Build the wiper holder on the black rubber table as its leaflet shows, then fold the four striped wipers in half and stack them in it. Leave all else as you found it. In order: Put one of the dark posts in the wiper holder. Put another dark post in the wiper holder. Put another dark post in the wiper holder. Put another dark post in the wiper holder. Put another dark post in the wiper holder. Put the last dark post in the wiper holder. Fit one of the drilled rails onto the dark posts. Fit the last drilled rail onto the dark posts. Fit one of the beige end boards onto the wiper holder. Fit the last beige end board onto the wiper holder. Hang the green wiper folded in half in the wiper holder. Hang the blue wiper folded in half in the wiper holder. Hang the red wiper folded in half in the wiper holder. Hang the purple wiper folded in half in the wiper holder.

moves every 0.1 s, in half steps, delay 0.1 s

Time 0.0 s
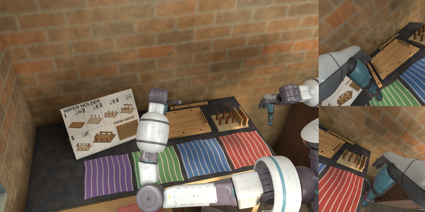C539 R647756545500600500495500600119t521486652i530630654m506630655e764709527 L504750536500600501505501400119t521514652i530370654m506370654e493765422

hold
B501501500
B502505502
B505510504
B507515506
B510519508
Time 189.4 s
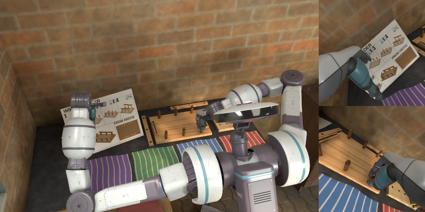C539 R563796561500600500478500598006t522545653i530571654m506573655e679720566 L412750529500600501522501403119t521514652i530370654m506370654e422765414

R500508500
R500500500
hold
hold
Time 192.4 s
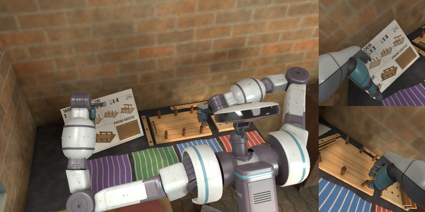C539 R565783563500600500477500597016t522540654i530576655m506576654e683714564 L412750529500600501522501403119t521514652i530370654m506370654e422765414

R540482550502500500500e553500475
R537490554504500501500
R525500559508500502500
R516506563510500502500
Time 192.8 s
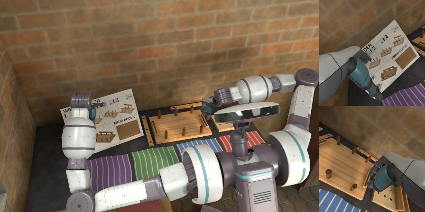C539 R573780575499600503477497597016t522540654i530576655m506576654e695714559 L412750529500600501522501403119t521514652i530370654m506370654e422765414

R509510566512500503500e516514493
R509508568512500503500e516510493
R509508568512500503500e515516495
R511508568514500503500e515518495
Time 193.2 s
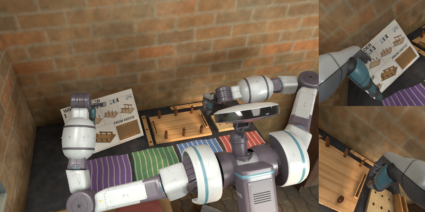C539 R574781587498600509477491597016t522540654i530576655m506576654e697716558 L412750529500600501522501403119t521514652i530370654m506370654e422765414

R511510566514500503500e515516495
R509510566514500503500e513518497
R509508566512500503500e513516497
R509512566512500503500e508518500
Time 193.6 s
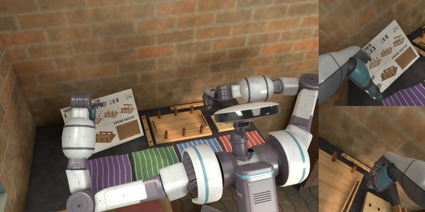C539 R576783601496598517477482596016t522540654i530576655m506576654e700719557 L412750529500600501522501403119t521514652i530370654m506370654e422765414

R509512566512500503500e504518499
R506516563511500505500e506518499
R503528556e499522504
R498538551506500501500e492524508
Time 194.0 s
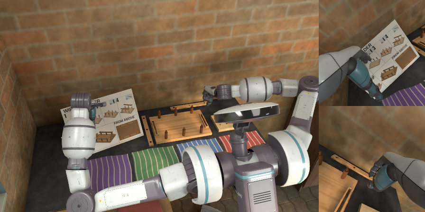C539 R578786614494597524478475594016t522540654i530576655m506576654e701723557 L412750529500600501522501403119t521514652i530370654m506370654e422765414

R495552546e487528511
R494550546502500500500e483526512
R494550542e483526512
R496544536e488524509
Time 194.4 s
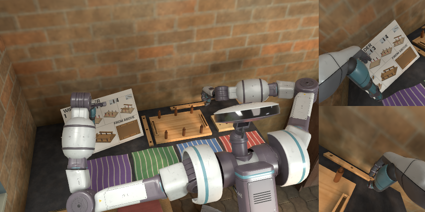C539 R577796624495597525478474594016t522540654i530576655m506576654e698727559 L412750529500600501522501403119t521514652i530370654m506370654e422765414

R496526528e490514506
R498522518e493510504
hold
R499504504
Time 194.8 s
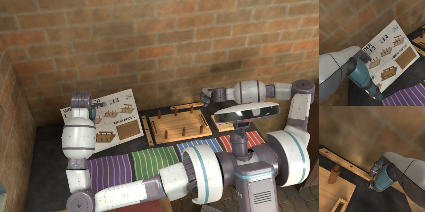C539 R576802629494597525478474594016t522540654i530576655m506576654e696731561 L412750529500600501522501403119t521514652i530370654m506370654e422765414

hold
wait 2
R500502500
R499506504
R497508505
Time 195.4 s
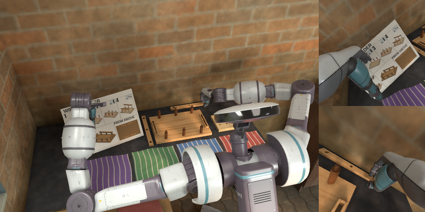C539 R576802629494597525478474594016t522540654i530576655m506576654e696731561 L412750529500600501522501403119t521514652i530370654m506370654e422765414

R496508507
R497508505
R499508506
R499508504
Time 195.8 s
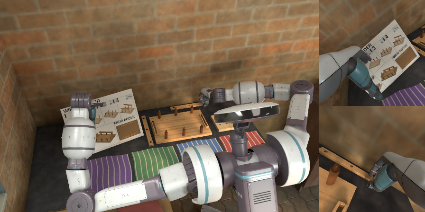C539 R575804630494597525478474594016t522540654i530576655m506576654e695732561 L412750529500600501522501403119t521514652i530370654m506370654e422765414

R500508502
R500510500
R500508500
R500508500
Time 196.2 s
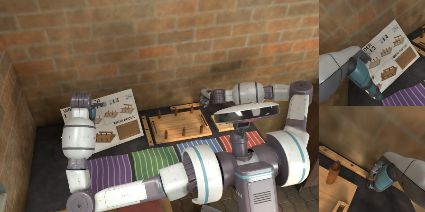C539 R575805631494597525478474594016t522540654i530576655m506576654e694734561 L412750529500600501522501403119t521514652i530370654m506370654e422765414

R500508500
R500510500
R500500500
hold
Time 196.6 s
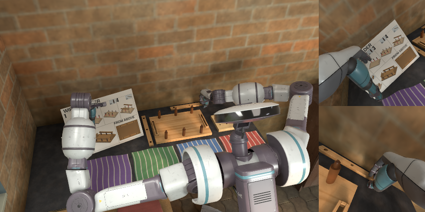C539 R575806631494596526478473594016t522540654i530576655m506576654e694734561 L412750529500600501522501403119t521514652i530370654m506370654e422765414

hold
hold
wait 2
R502502499
hold
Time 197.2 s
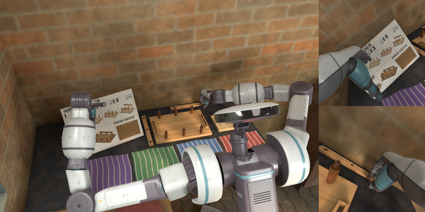C539 R575806631494597526478474594016t522540654i530576655m506576654e695734561 L412750529500600501522501403119t521514652i530370654m506370654e422765414

R507504496
R509504496
R514504493
R518504494
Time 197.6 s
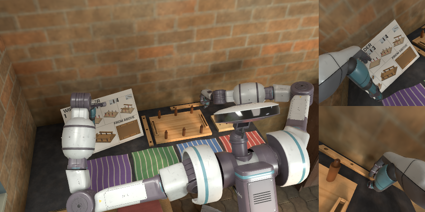C539 R576806630494596526478474594016t522540654i530576655m506577654e696734561 L412750529500600501522501403119t521514652i530370654m506370654e422765414

R520504492m501500500
R521504490i499500499
R521504490
R523504491m499500500
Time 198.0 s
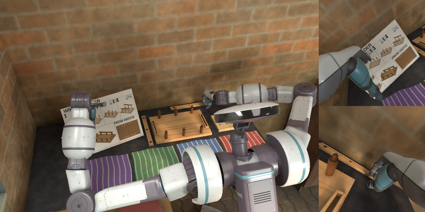C539 R580806628494596526478474594016t522540654i530576654m506577654e699735559 L412750529500600501522501403119t521514652i530370654m506370654e422765414

R523502491m499500500
R521502488t498498500i501500501
R521502488
R521502490
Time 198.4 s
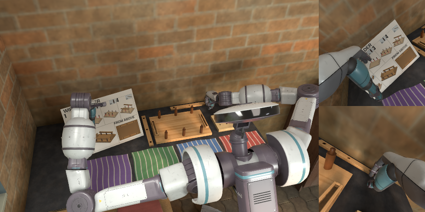C539 R585806626494597526478474594015t522542653i530576655m506576654e704735556 L412750529500600501522501403119t521514652i530370654m506370654e422765414

R520502492t498497500
R520504492
R518504492t498496500
R516502493
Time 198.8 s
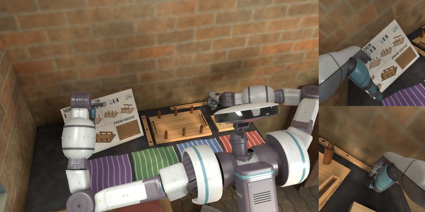C539 R589806624494596526478474594014t522542653i530576655m506576654e707736554 L412750529500600501522501403119t521514652i530370654m506370654e422765414

R512502494t498495501
hold
Rt498496501
Rt498495501
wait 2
R498498501496500499500
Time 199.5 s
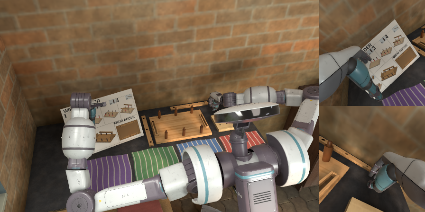C539 R590806624494597525478474594015t521541653i530576655m506576654e710736553 L412750529500600501522501403119t521514652i530370654m506370654e422765414

R495492503492500498500
R490484508488500497500t498495501
R486478509484500496500t500501500
R478480513488500497500t501503500
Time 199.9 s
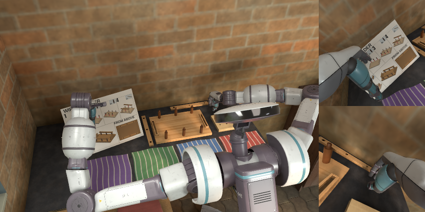C539 R590805624495598521478479595020t520536654i530576655m506576654e708734553 L412750529500600501522501403119t521514652i530370654m506370654e422765414

R470488514494500499500e464482521
R467498517
R465498519t501501500
R465498519500500500500
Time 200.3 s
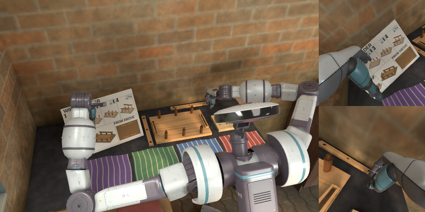C539 R584802626496599515477484596017t521539653i530576655m506576654e702731557 L412750529500600501522501403119t521514652i530370654m506370654e422765414

R465500517
R472504516
R476510513
R483510510
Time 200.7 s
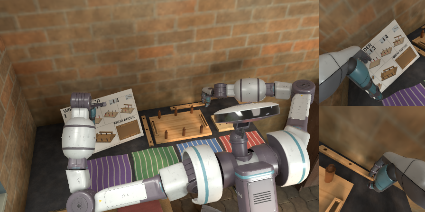C539 R578802630497599515477485596017t521539653i530576655m506576654e695731561 L412750529500600501522501403119t521514652i530370654m506370654e422765414

R488510506
hold
hold
hold
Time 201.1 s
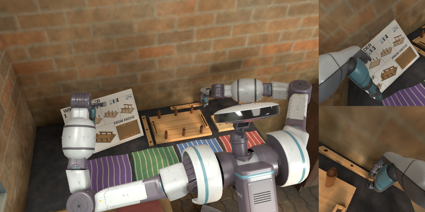C539 R575804631496599515477485596017t521539653i530576655m506576654e693733562 L412750529500600501522501403119t521514652i530370654m506370654e422765414

R500500500
R500502502
R500506502
R500506500
R500506500
